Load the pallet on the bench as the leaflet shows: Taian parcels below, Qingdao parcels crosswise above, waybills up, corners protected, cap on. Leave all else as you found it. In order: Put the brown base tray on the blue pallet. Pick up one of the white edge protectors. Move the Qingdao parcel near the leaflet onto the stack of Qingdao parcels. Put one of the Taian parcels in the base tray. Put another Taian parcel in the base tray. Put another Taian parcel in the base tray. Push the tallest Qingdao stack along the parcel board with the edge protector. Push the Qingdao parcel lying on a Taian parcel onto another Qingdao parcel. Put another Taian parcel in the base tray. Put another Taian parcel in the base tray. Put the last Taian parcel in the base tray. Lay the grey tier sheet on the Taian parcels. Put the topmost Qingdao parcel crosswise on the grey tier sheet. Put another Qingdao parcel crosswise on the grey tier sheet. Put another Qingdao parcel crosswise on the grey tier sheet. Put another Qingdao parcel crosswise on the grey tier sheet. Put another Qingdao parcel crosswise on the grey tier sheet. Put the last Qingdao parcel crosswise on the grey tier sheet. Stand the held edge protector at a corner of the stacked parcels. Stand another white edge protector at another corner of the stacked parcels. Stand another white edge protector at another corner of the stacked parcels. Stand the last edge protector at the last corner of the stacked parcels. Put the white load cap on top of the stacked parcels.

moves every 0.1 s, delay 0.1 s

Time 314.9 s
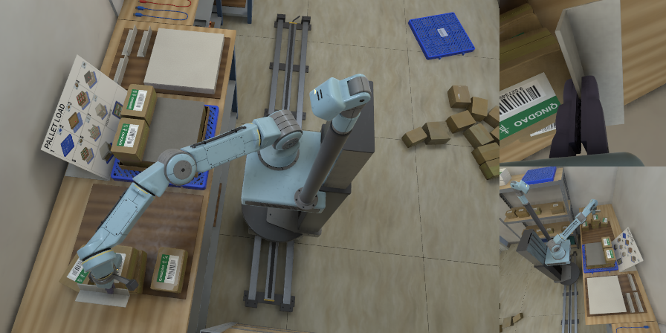C567 R393798269494592460490460409002e446745353

R502509509499499500500
R504503518500497500500
R504499524500496500500
R505500524500496500500
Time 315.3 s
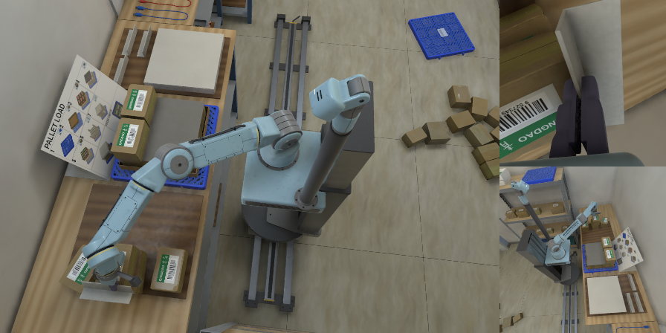C567 R394802273495591460492459409002e444744358

R504500523500497499500
R504500520500497499500
R502500512e496497514
R501498506501499500500
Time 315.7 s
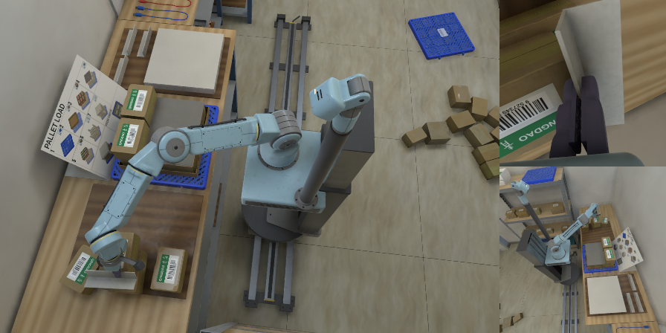C567 R396802283497591459496459409002e442738370

R501488504
R502477509502500500500
R507483528504500500500
R511496547505500500500
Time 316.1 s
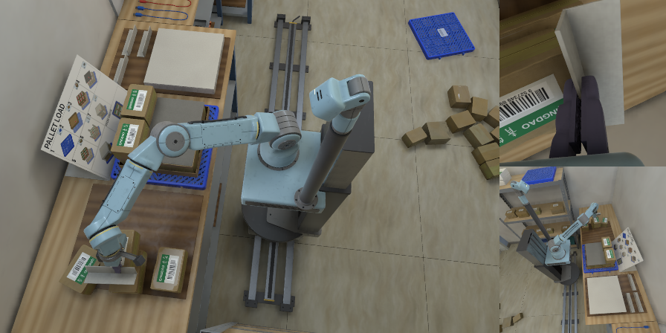C567 R396797285497592460497460408002e443734372

R512503558506500499500e504474543
R512504558507500499500e506477541
R513504557507500500500e509477537
R513504556507500500500
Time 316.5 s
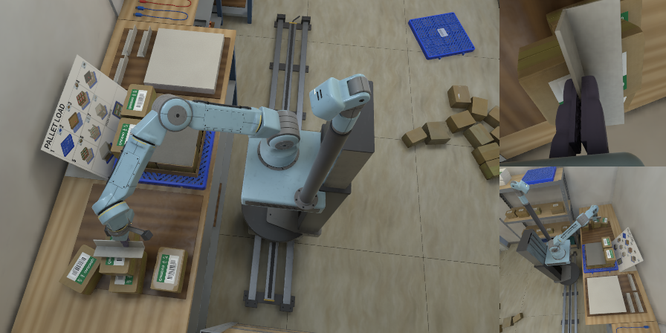C567 R401797308498595469496469405002e445723389

R511503551506500499500
R509503542505500499500
R505502523
R502500507502500500500
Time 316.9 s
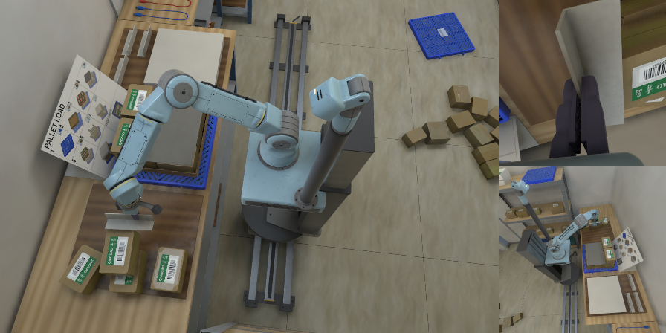C567 R407799332498597477496477403002e451713403

R500500500
hold
R500502500501499500500
R499513498511499499500
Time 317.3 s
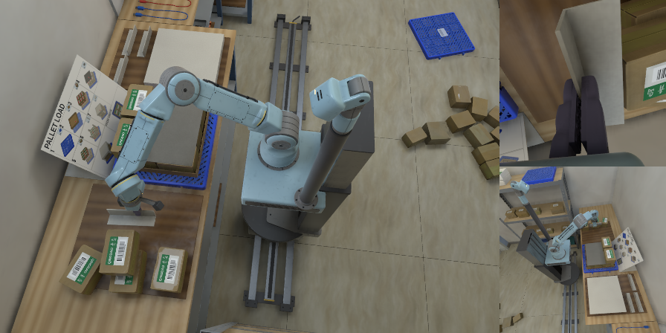C567 R407799332498598479496479402002e451713402

R498526497519499499500
R499538496516499500500e489519466
R500544499508500501500
R500538501
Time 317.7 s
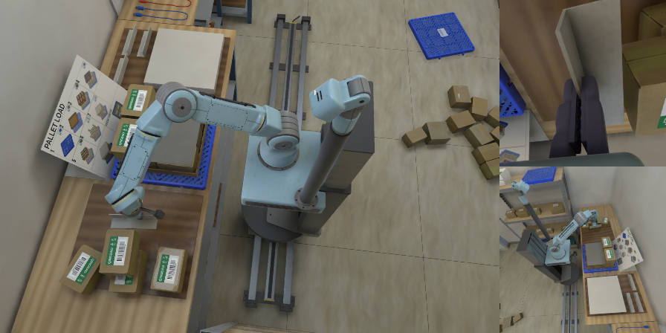C567 R406809331499600498498498400002e448718390

R500526499
R500514501
R500505499
R500500492
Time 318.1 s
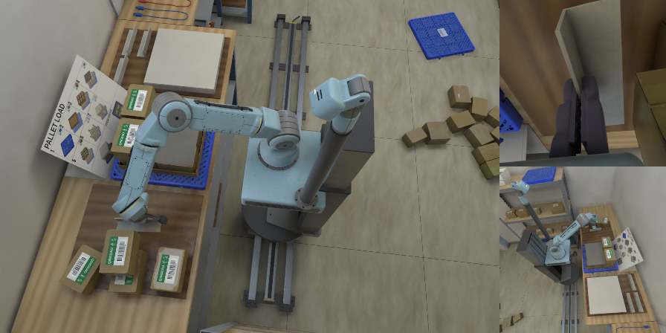C567 R406821332499600500497500400002e444724387

R500500485
R500501481
R499500481
R499499482
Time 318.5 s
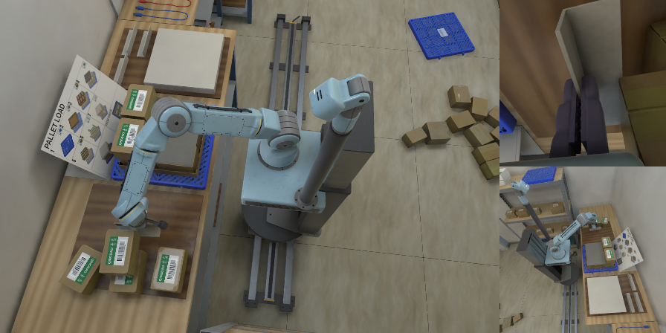C567 R406822326499600500497500400002e444726383

R499500485
R500500490
R500499496499500500500
R500495500495500500500
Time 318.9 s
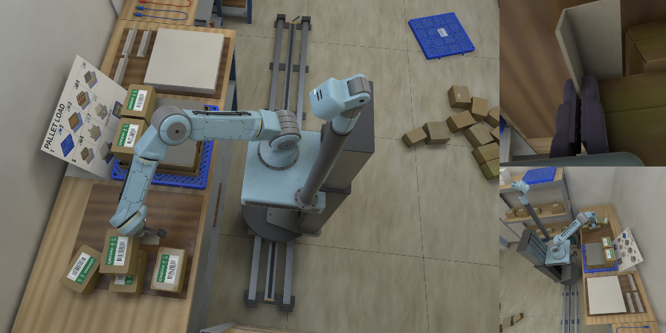C567 R406821320499600500497500400002e444728378

R500490501492500500500
R500487501493500500500e499494518
R500487500e500495512
R500491500498500500500e501496506
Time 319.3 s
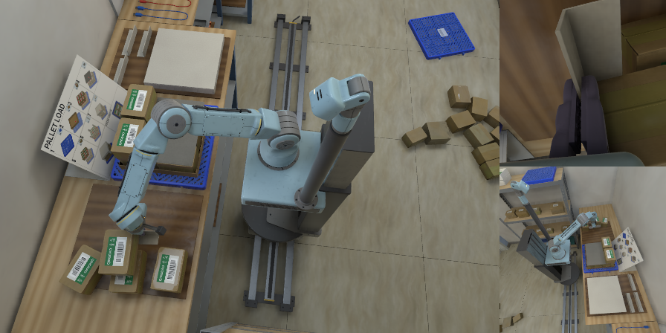C567 R406818320499600492497492400002e444726384

hold
R500499500499500501500
hold
hold
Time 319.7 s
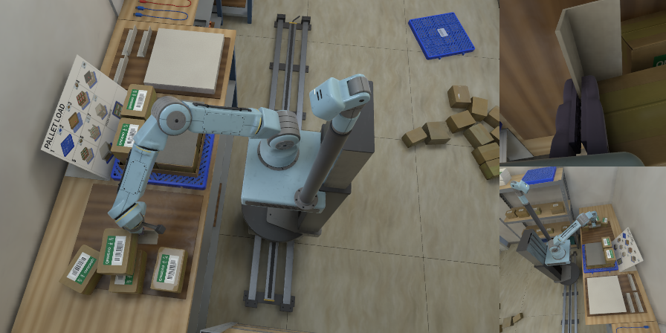C567 R406816320499600490497490401002e444725385

hold
R500481500
R500461501
R501448507
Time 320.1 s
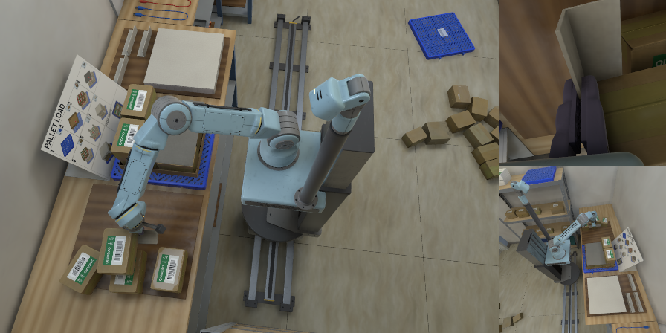C567 R406813320499600490497490400002e445723385

R503450516
R506460532e518472529
R510475547500501500500e518475539
R510488556
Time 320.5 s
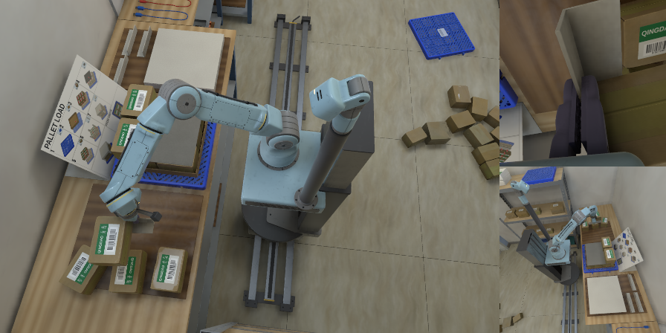C567 R408793327498600490497490400002e453711393

R512496558500501500500
R512499558
R512500558499501500500e522485539
R512500559499502500500e523487538
